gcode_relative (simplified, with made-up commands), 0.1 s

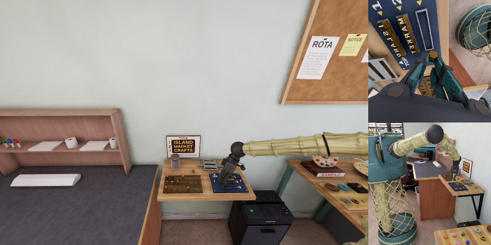R 616 -410 86, 6 25 -97, -74 67 13, 17. Base. Camera 139 -25 728, 88 -24 -41, -26 -96 0

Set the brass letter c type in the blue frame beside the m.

G91 G1 X-4.9 Y-11.5 Z-1.7 A1.6 B-3.2 C7.8 S8.8
